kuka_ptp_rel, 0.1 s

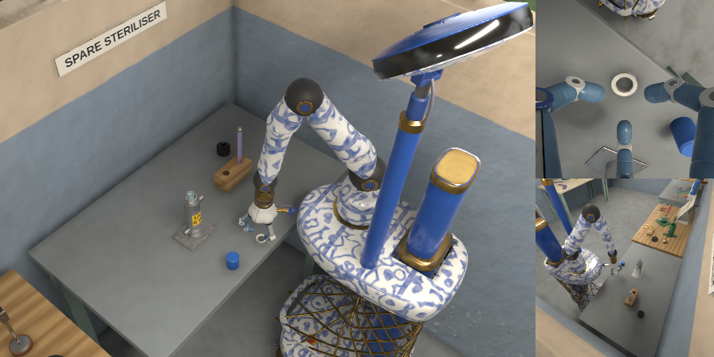R joints -36 32 0 139 -1 8 -58, 302 174 47, 1 0 -100, -9 100 0, 47, tips 0 -32 134, 27 15 133, -27 15 133. Torso joints 565. Base. Camera -307 1059 1462, 38 -56 -73, -80 -59 4

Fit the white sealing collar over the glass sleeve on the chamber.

PTP_REL {A1 -0.02, A2 0.65, A3 -0.01, A4 -0.11, A5 -0.03, A6 -0.53, A7 0.04}
GRIP(47.5)
